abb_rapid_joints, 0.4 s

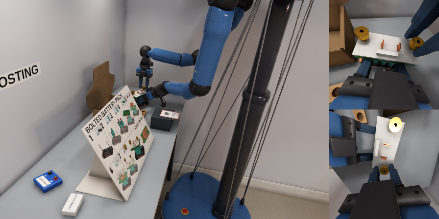R joints -17 22 74 0 -96 -87, 547 -68 116, -1 1 -100, 97 24 0, 31. L joints -37 1 74 -44 -34 58, 524 -13 48, 78 -11 -61, -13 -99 0, 62. Torso joints 804. Base. Camera -141 1166 652, 35 -83 -44, -90 -43 10
T_ROB_R: MoveAbsJ [-17.4,22.1,73.5,0.4,-95.8,-86.6], vmax, fine, tool0;
T_ROB_R: g_MoveTo 30.9;
T_ROB_L: MoveAbsJ [-37.2,0.9,73.5,-43.9,-34.2,57.9], vmax, fine, tool0;
T_ROB_L: g_MoveTo 62.2;
Set_torso [803.6];
Set_base [0.0,0.0,0.0];

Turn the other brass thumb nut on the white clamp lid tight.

T_ROB_R: MoveAbsJ [-17.6,21.9,73.7,0.0,-95.6,-138.3], vmax, fine, tool0;
T_ROB_L: MoveAbsJ [-37.2,1.0,73.4,-43.9,-34.1,57.9], vmax, fine, tool0;
T_ROB_L: g_MoveTo 58.2;
